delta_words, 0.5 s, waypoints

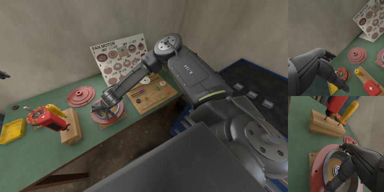R -229 515 257, 3 100 -1, -97 3 25, 81, tips 12 -32 88, 18 110 90, 4 111 91, -10 111 88, -26 105 71. L -446 216 204, 0 100 0, 46 0 -89, 81, tips 13 10 103, 18 -89 104, 3 -90 105, -11 -90 102, -24 -88 86. Base. Camera 568, 0 80 60, 100 0 0

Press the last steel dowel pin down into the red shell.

R right 1 down 15 away 3 tipaway 1 ccw 1 tipleft 2t496507506i500500500m500490505r500500500l500501499 L left 1 down 1 away 2 tipaway 0 B500500500
